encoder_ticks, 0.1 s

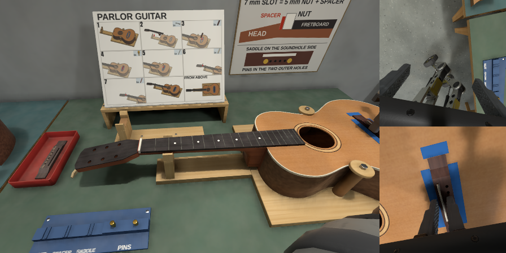R joints 90 114 -88 83 -90 92 -6, 180 -669 958, 0 0 -100, -43 -91 0, 15. L joints 148 90 -126 135 -74 105 -92, 269 328 1033, 0 -1 -100, 65 -76 0, 110. Torso joints 402. Base. Head -30 41. Camera 113 -42 1283, 65 -38 -66, -50 -87 0
3069,3349,1050,2990,1021,3095,1975,15,3731,3076,612,3590,1205,3242,999,110,402,0,0,2048,1706,2515

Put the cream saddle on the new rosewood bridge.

3069,3349,1050,2990,1021,3095,1975,16,3731,3076,612,3590,1205,3242,999,110,402,0,0,2048,1706,2515
